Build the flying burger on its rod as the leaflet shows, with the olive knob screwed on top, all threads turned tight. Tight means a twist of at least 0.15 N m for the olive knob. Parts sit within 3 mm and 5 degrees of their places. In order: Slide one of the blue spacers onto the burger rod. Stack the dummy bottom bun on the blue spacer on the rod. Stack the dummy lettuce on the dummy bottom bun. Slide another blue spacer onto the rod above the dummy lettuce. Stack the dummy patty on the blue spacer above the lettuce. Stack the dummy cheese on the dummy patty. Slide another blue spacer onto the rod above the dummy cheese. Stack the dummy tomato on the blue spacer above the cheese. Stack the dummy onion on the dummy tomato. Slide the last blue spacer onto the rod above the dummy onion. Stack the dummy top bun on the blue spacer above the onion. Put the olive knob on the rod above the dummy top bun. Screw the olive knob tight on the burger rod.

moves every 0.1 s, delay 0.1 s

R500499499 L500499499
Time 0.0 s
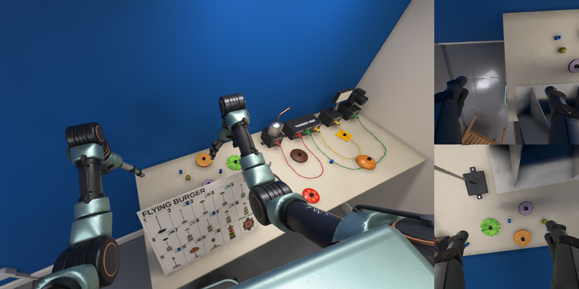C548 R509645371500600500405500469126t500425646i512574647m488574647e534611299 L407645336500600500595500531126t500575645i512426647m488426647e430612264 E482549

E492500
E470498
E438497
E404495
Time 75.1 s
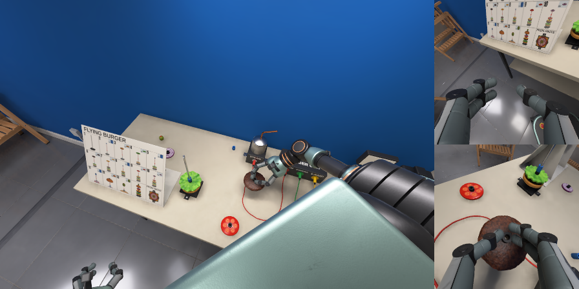C552 R536675344432572486456475586009t500487645i512511646m488515647e604600286 L412660259464569563593527524032t500525646i512476647m488476647e471604154 E470552

R463463500i500499499m500494498
R462461500500501501500t500504499
R462460500500501501500i500499500
R463460499500501500500
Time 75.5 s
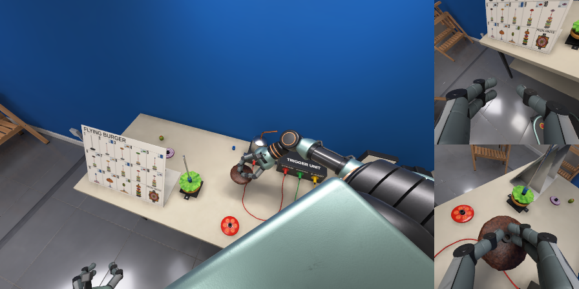C552 R521661345431571488458475587008t500487645i512509645m488515647e605598288 L412660259464568563593527524032t500525646i512476647m488476647e471604154 E470552

R465462499500501500500
R464461499
R463461499
R463462499500501500500
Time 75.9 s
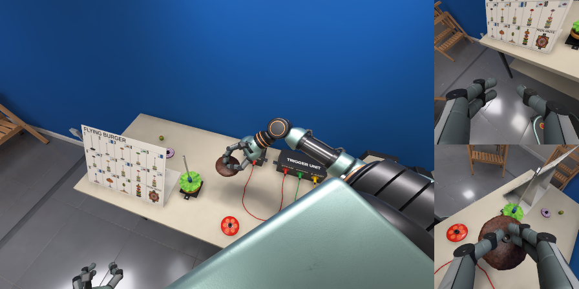C552 R504642344431571488459475588008t500487645i512509645m488515647e598603293 L412660259464569563593527524032t500525646i512476647m488476647e471604154 E470552

R461463500
R460467500500501501500
R456472500500502501500
R453478501500503500500
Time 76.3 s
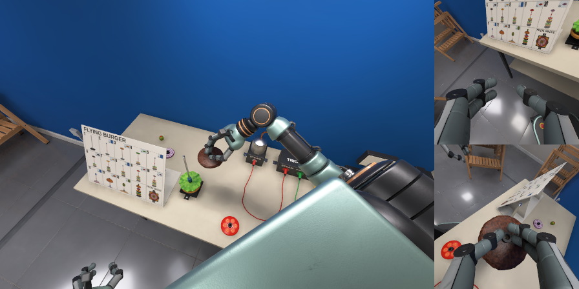C552 R489630345430571490461474588008t500487645i512509645m488515647e584612295 L412660259464569563593527524032t500525646i512476647m488476647e471604154 E470552

R453487501500503500500
R457496500500502500500
R467502499500502500500
R479503499
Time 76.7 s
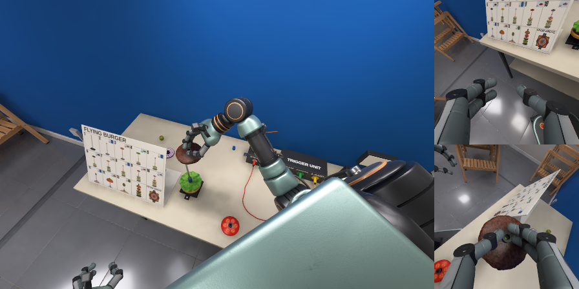C552 R470625345430571492464475590008t500487645i512509645m488515647e554622294 L412660259464569563593527524032t500525646i512476647m488476647e472604154 E470552

R490502499
Rt500505498i500499500m500493498
hold
hold
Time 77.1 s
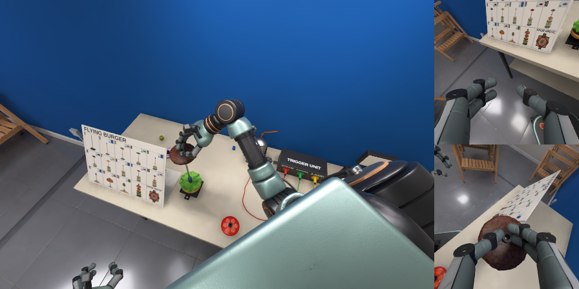C552 R466627345430571493465475590007t500487645i512509645m488515647e545624292 L412660259464569563593527524032t500525646i512476647m488476647e471604154 E470552

hold
hold
R501499499
R502499499t500504499i500501500m500494498
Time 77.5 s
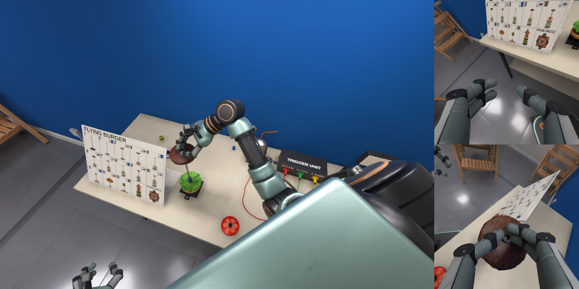C552 R466627345430571493465475590007t500487645i512508645m488515647e545624292 L412660259464569563593527524032t500525646i512476647m488476647e471604154 E470552

hold
hold
hold
R500502499t500503498
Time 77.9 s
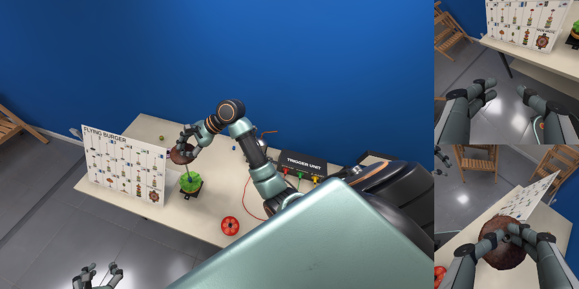C552 R466627345430571493465475590008t500487645i512509645m488515647e545624292 L412660259464569563593527524032t500525646i512476647m488476647e471604154 E470552

R500505499m500495498
R500505499
R500504499t500505498m500494498
R501504499i500499500
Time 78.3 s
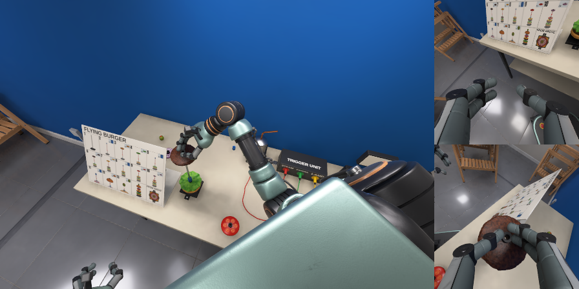C552 R466629346430571493465475590008t500487645i512509645m488515647e545624291 L412660259464569563593527524032t500525646i512476647m488476647e471604154 E470552

R501504499
Rm500493498
hold
hold
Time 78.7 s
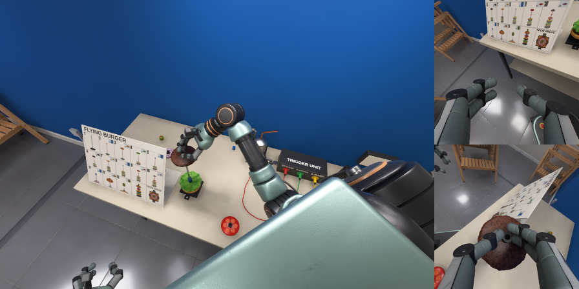C552 R466630346430571493465475590007t500487645i512508645m488515647e546624290 L412660259464569563593527524032t500525646i512476647m488476647e471604154 E470552

R500507499
R500515499
R501519498
R501520498
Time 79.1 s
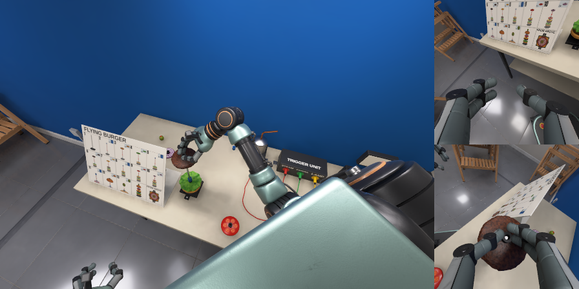C552 R466635345430571492465475590007t500487645i512508645m488515647e546625289 L412660259464569563593527524032t500525646i512476647m488476647e471604154 E470552

R501526499
R501532499
R501538499
R500543499t500503499i500501500m500494498
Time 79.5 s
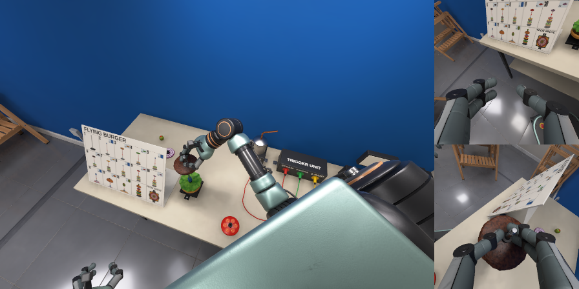C552 R466647345430571492465475590007t500487645i512508645m488515647e547626285 L412660259464569563593527524032t500525646i512476647m488476647e471604154 E470552

R500544499i500502500m500495498
R501541499i500501500
R501534499t500503499i500501500
R500526499
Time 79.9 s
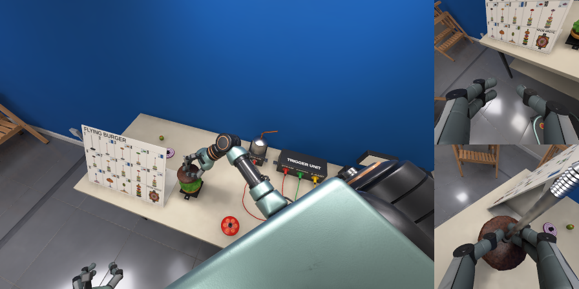C552 R466666345430571492465475590008t500487645i512510645m488515647e547627281 L412660259464569563593527524032t500525646i512476647m488476647e471604154 E470552

R500516499t500504499m500494498
R501509499
R501504499t500503499m500495498
hold
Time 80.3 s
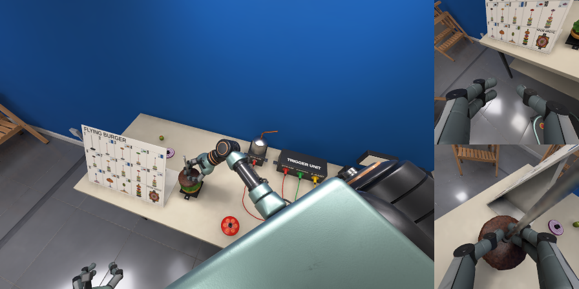C552 R466673345430571493465475590008t500487645i512510645m488515647e546627281 L412660259464569563593527524032t500525646i512476647m488476647e471604154 E470552

hold
Rt500502499m500496499
Rt500501500m500499500
Rt500499500i500501500m500501500
Rt500498500i500503500m500502500
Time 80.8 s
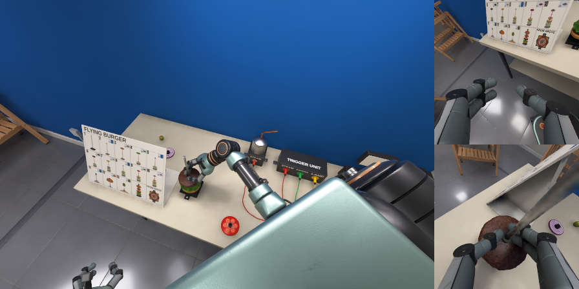C552 R466673345430571493465475590009t500486646i512510645m488515647e546627281 L412660259464569563593527524032t500525646i512476647m488476647e471604154 E470552

Rt500496500i500504500m500503500
R500499500t500495500i500505500m500504500
Rt500489500i500510501m500508500
Rt500488500i500510501m500506499
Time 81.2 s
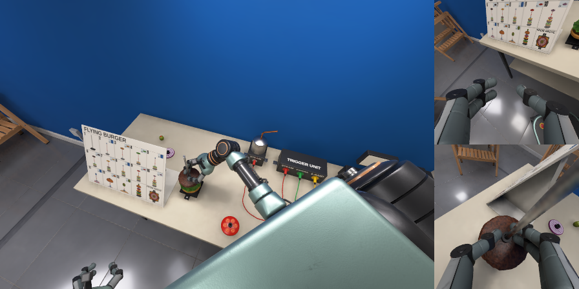C552 R466673345430571493465475590017t500483645i512514645m488519647e546627281 L412660259464569563593527524032t500525646i512476647m488476647e471604154 E470552

Rt500489500
Rt500491500
hold
Rt500496501i500501500
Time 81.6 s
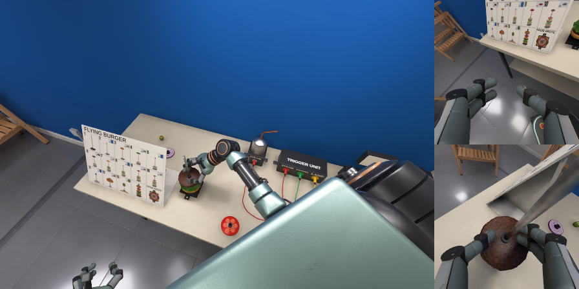C552 R466673346430571493465475590034t500473644i512523646m488524647e546627281 L412660259464569563593527524032t500525646i512476647m488476647e471604154 E470552

hold
R500499499t500498501
R501499500t500499501
R503496502t500500501
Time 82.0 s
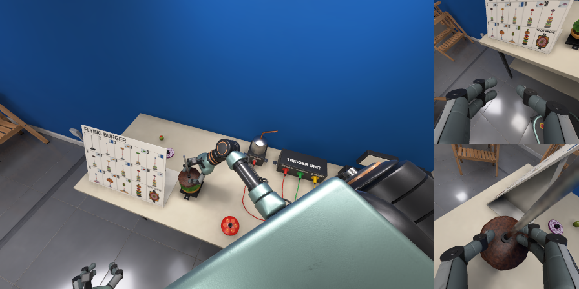C552 R466673346430571493465475590035t500471645i512524646m488524647e546627281 L412660259464569563593527524032t500525646i512476647m488476647e471604154 E470552

R506492504t500501501
R511488506t500502500
R516485507t500503500
R519481506
